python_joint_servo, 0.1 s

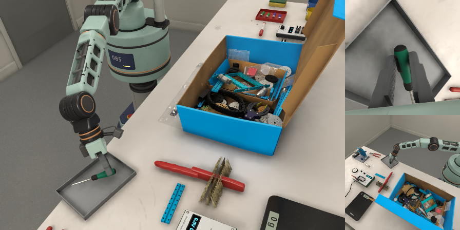R joints -22 80 -1 30 26 51 54, 799 380 24, 21 43 -88, 65 61 45, 17. Torso joints 69. Camera 1217 836 760, -66 -36 -66, -43 90 -6
arm.servo_j([-0.378, 1.398, -0.021, 0.518, 0.450, 0.892, 0.936])
arm.gripper.move(0.017)
torso.move(0.069)

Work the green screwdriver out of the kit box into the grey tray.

arm.servo_j([-0.378, 1.420, -0.021, 0.511, 0.451, 0.875, 0.937])
arm.gripper.move(0.009)
